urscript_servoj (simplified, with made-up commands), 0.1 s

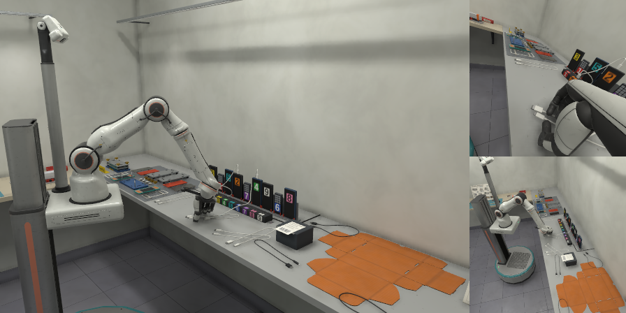R joints 10 50 104 -101 -62 71, 540 89 780, -21 19 -96, 35 93 11, 4, tips 25 48 154, 26 85 156, 9 62 105, -14 57 94, -31 55 85. Torso joints 578. Base. Camera 106 -1651 1538, 34 91 -24, 94 -35 -1
servoj([0.1760, 0.8778, 1.8122, -1.7649, -1.0853, 1.2345])
rq_move(248)
set_thumb([0.025, 0.048, 0.154])
set_index([0.026, 0.085, 0.156])
set_middle([0.009, 0.062, 0.105])
set_ring([-0.014, 0.057, 0.094])
set_little([-0.031, 0.055, 0.085])
set_torso([0.578])
set_base([0.000, 0.000, 0.0000])

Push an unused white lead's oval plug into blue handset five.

servoj([0.1758, 0.8786, 1.8107, -1.7635, -1.0867, 1.2342])
set_index([0.025, 0.085, 0.156])
set_middle([0.009, 0.062, 0.106])
set_little([-0.030, 0.056, 0.085])
set_base([0.000, 0.000, 0.0003])
